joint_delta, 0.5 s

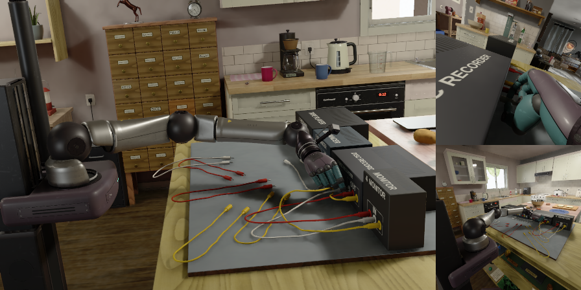R joints -33 95 -87 47 27 61 105, 773 -78 42, 37 -41 -83, -7 -91 42, 0, tips 16 36 106, 19 56 108, 6 45 62, -10 43 56, -22 42 51. Torso joints 707. Base. Camera 424 -1254 547, 2 96 -28, 100 -5 -8

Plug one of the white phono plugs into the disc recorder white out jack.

R521502497455496519510500t504522486i505479485m500500500r499500499l500500500 B500500500
